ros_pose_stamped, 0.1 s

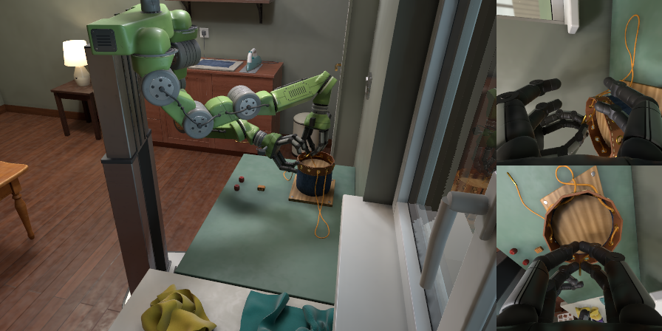R 595 -16 989, -9 -14 -99, 80 -60 1, 0, tips 19 -5 147, 18 6 148, -18 9 148, -18 -8 148. L 537 -101 1000, 86 -43 -26, -23 11 -97, 61, tips 18 44 146, 18 -33 134, -18 -35 136, -18 32 134. Base. Camera 381 -1290 1638, -2 87 -49, 100 3 0
right_pose: {position: {x: 0.5952, y: -0.0158, z: 0.9892}, orientation: {x: 0.892, y: 0.443, z: -0.074, w: 0.044}}
right_gripper: {position: 0.0000}
right_thumb: {thumb_x: 0.0187, thumb_y: -0.0050, thumb_z: 0.1470}
right_index: {index_x: 0.0184, index_y: 0.0057, index_z: 0.1478}
right_middle: {middle_x: -0.0184, middle_y: 0.0089, middle_z: 0.1479}
right_ring: {ring_x: -0.0184, ring_y: -0.0075, ring_z: 0.1477}
left_pose: {position: {x: 0.5372, y: -0.1010, z: 1.0000}, orientation: {x: -0.418, y: 0.673, z: -0.520, w: 0.320}}
left_gripper: {position: 0.0611}
left_thumb: {thumb_x: 0.0184, thumb_y: 0.0439, thumb_z: 0.1458}
left_index: {index_x: 0.0184, index_y: -0.0332, index_z: 0.1344}
left_middle: {middle_x: -0.0184, middle_y: -0.0346, middle_z: 0.1364}
left_ring: {ring_x: -0.0184, ring_y: 0.0322, ring_z: 0.1335}
base: {forward: 0.0000, left: 0.0000, turn_left: 0.000}

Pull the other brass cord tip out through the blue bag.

right_pose: {position: {x: 0.6004, y: -0.0188, z: 0.9858}, orientation: {x: 0.871, y: 0.480, z: -0.090, w: 0.054}}
right_gripper: {position: 0.0002}
right_thumb: {thumb_x: 0.0187, thumb_y: 0.0057, thumb_z: 0.1418}
right_index: {index_x: 0.0184, index_y: -0.0113, index_z: 0.1393}
right_middle: {middle_x: -0.0184, middle_y: -0.0086, middle_z: 0.1393}
right_ring: {ring_x: -0.0184, ring_y: 0.0100, ring_z: 0.1391}
left_pose: {position: {x: 0.5371, y: -0.1012, z: 1.0000}, orientation: {x: -0.418, y: 0.673, z: -0.520, w: 0.320}}
left_gripper: {position: 0.0450}
left_thumb: {thumb_x: 0.0184, thumb_y: 0.0350, thumb_z: 0.1350}
left_index: {index_x: 0.0184, index_y: -0.0234, index_z: 0.1303}
left_middle: {middle_x: -0.0184, middle_y: -0.0247, middle_z: 0.1301}
left_ring: {ring_x: -0.0184, ring_y: 0.0229, ring_z: 0.1303}
base: {forward: 0.0000, left: -0.0001, turn_left: 0.000}
